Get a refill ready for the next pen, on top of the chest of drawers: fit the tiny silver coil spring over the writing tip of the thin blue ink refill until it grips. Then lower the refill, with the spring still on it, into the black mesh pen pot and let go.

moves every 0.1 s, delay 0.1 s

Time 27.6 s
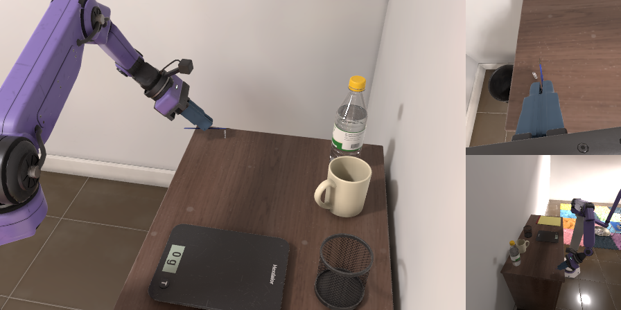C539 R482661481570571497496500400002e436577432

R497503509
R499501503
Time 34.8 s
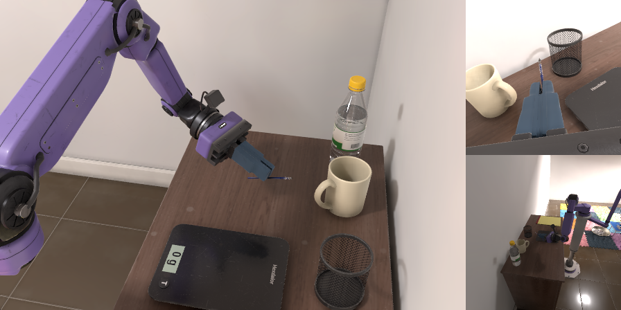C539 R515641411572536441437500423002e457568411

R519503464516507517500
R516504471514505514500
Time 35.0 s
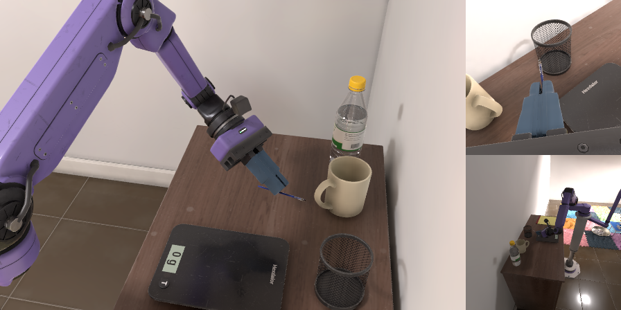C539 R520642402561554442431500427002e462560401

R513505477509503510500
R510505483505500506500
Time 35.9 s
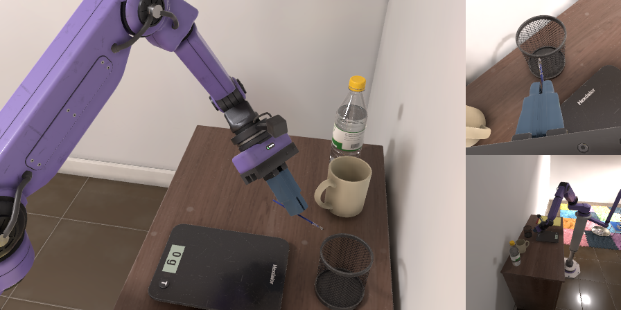C539 R525644393552568448430500429002e469553388

R502503494
R501504494
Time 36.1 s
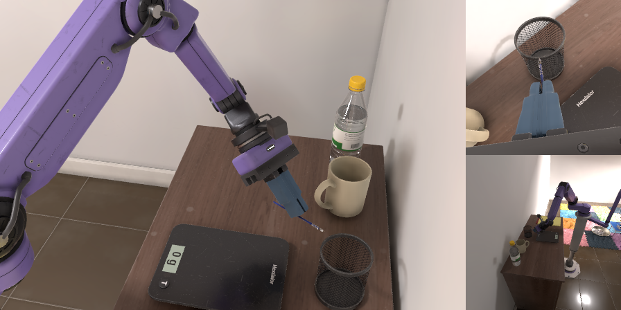C539 R526644391552568448430500429002e469553388

R501504496
R501503498
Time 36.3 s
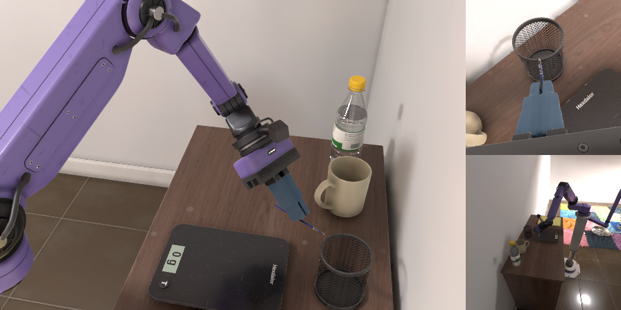C539 R526645390552568448430500429002e470553387

R501502499
R501502499
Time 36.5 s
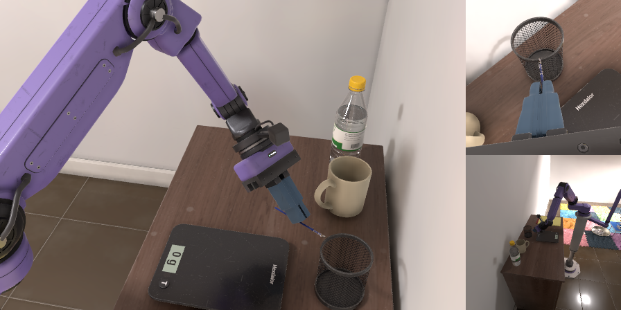C539 R526646390552568448430500429002e470554387

R502501499
R502500499
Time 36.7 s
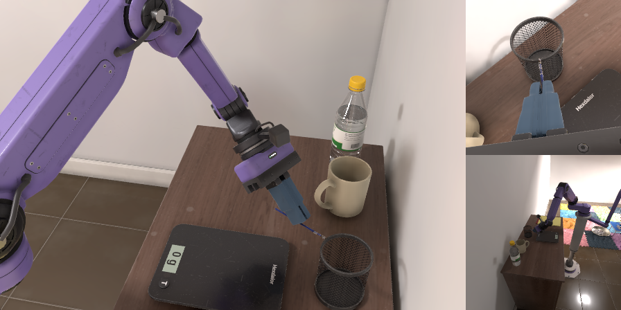C539 R526646389552568448430500429002e470554387

R502500498
hold
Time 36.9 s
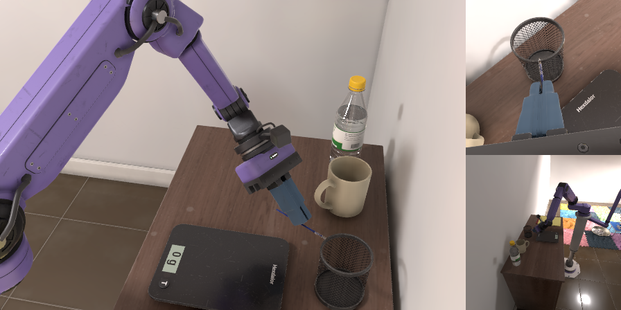C539 R527646389552568448430500429002e470554387

hold
hold
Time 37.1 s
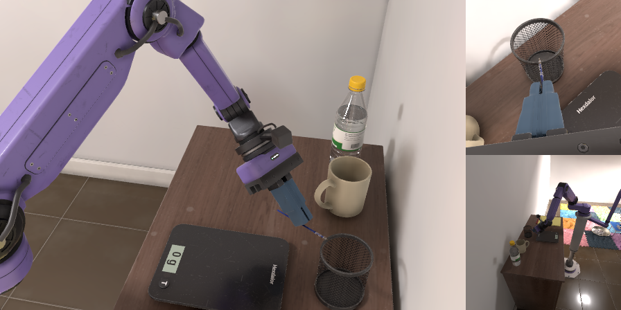C539 R527646389552568448430500429002e471554387

R499499501
R498498502
R498496502
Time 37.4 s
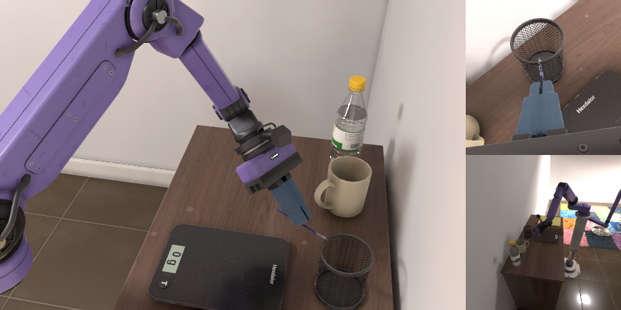C539 R527646389552568448429500429002e470554387

R498496502
R499498501
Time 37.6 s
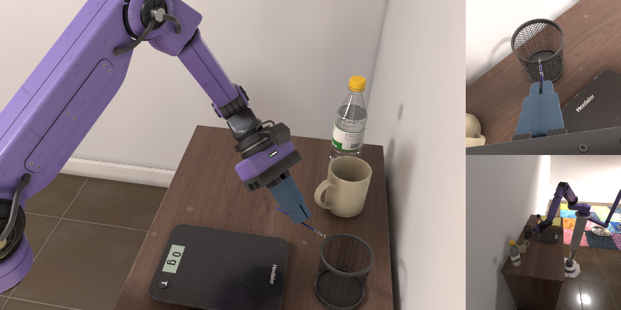C539 R526645389552568448430500429002e470553387

hold
hold
R501493499501502501500
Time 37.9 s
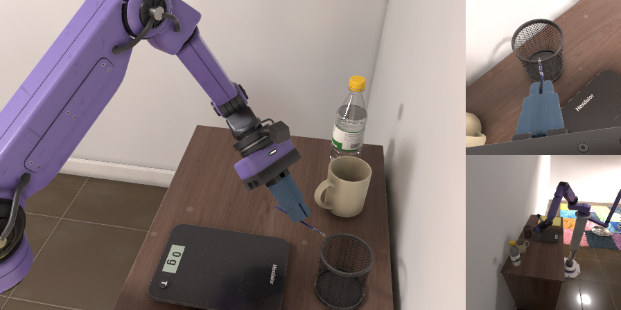C539 R526645390552568448430500429002e470553387

R503486499503504503500
R506483499507508506500
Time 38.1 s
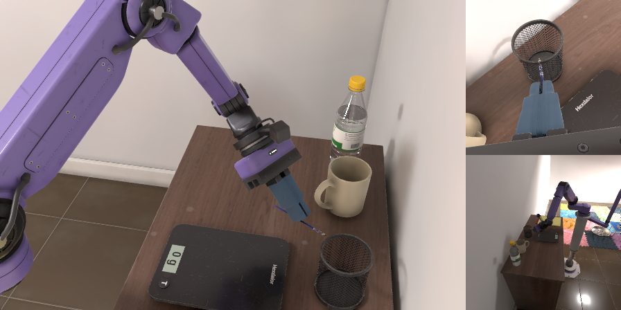C539 R526644389551569448429500430002e470552386

R509483497512512509500
R513483495518518512500
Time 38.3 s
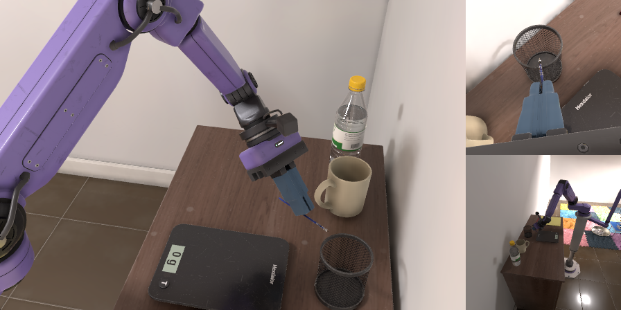C539 R528640389545573449425500434002e470549384

R516483494523523514500
R518486492527525514500
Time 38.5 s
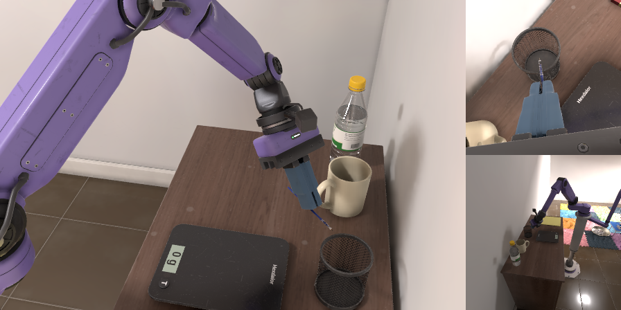C539 R530636388531583454417501445002e473547379

R517490489530526512500
R516494486532527508500
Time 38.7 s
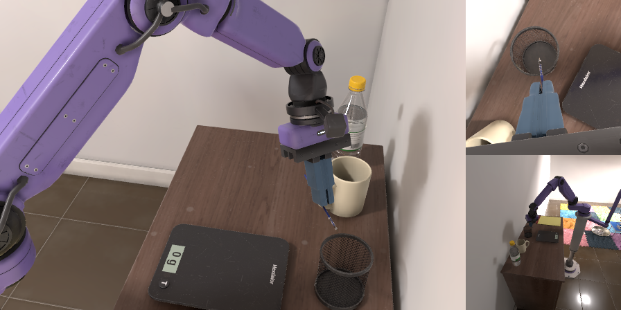C539 R534632387514594468407500462002e478546372

R514498485533528505500
R511503485532526502500
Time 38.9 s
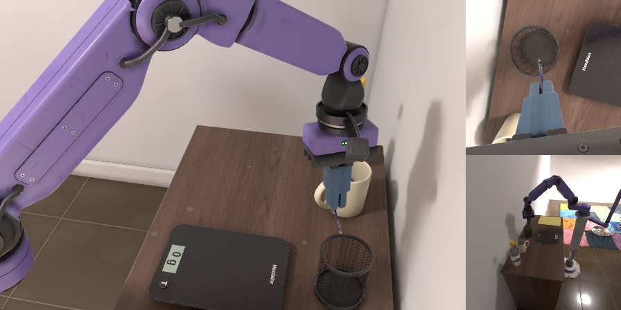C539 R538631383502599490402501482002e481546363

R508507485529524499500e501494463
R504512488523519498500e500495473
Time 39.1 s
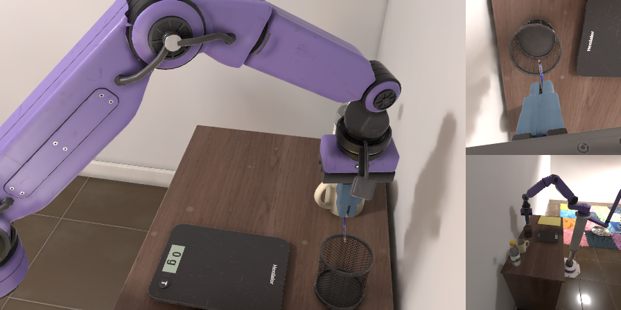C539 R541631380501599515400500503002e483545353

R502518491516514497500e503500483
R501529494509508498500e509509492
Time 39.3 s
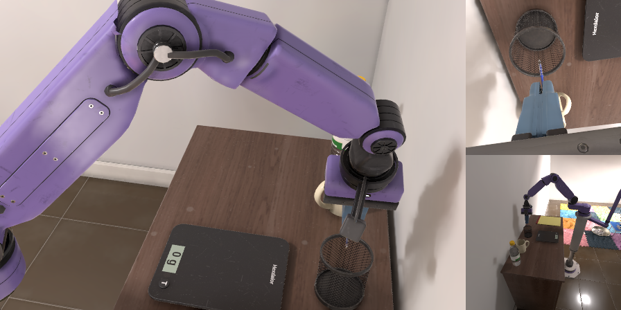C539 R542634377506594532402500518002e483544347

R501538497504503499500
R500540500501501500500
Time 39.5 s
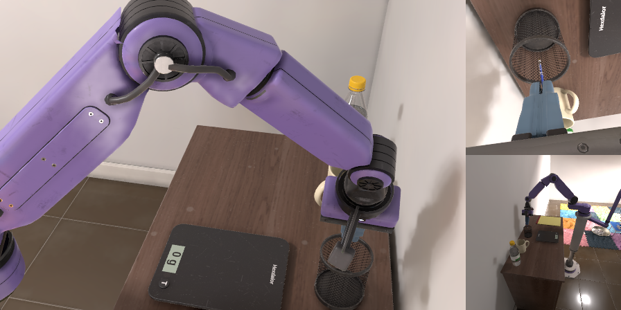C539 R542640375510592539403500525002e485546345

R500537500
R500528500
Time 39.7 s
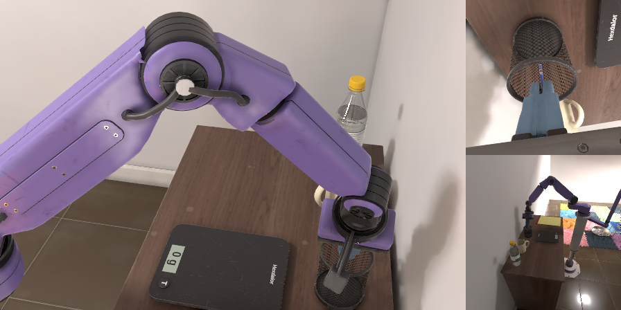C539 R542647375510591540403500526002e488551345

R500519500
R500509500
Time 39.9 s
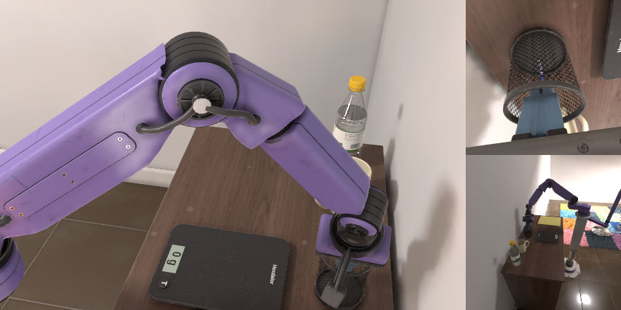C539 R542656375510591540403500526002e491555345

R499503500
hold
